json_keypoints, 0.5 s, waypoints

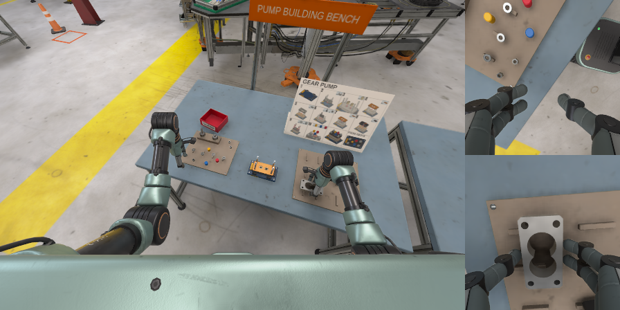R 447 -370 27, 0 0 -100, 94 -33 0, 55, tips 0 -37 146, 12 35 147, -12 35 147. L 535 224 122, 0 1 -100, -98 -19 0, 40, tips 0 29 146, 12 -28 147, -12 -28 147. Base. Head 0 56. Camera 125 -1 777, 55 0 -83, 0 -100 0
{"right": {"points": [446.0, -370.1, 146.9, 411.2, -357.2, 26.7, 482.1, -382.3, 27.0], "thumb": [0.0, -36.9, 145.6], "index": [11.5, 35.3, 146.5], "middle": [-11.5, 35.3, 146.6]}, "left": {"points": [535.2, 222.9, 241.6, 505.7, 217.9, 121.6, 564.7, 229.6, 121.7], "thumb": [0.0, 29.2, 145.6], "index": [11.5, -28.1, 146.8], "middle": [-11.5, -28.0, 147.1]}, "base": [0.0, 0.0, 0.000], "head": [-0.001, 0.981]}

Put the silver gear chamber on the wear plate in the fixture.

{"right": {"points": [446.3, -370.4, 147.2, 422.7, -361.5, 27.1, 471.0, -378.6, 27.3], "thumb": [0.0, -9.5, 137.8], "index": [11.5, 14.4, 141.8], "middle": [-11.5, 14.4, 141.8]}, "left": {"points": [535.4, 223.1, 241.5, 506.0, 217.9, 121.5, 564.8, 229.6, 121.5], "thumb": [0.0, 29.3, 145.6], "index": [11.5, -28.2, 146.7], "middle": [-11.5, -28.1, 147.1]}, "head": [0.002, 0.981]}
